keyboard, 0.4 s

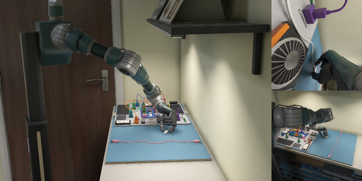R 139 569 1559, -24 67 -70, 94 -1 -33, 13, tips 14 27 124, 15 66 126, 7 44 74, -10 40 66, -21 39 59. Camera 593, -1 23 97, 100 3 0

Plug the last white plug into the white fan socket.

> x11 thumb 0 7 0 index 1 -8 0
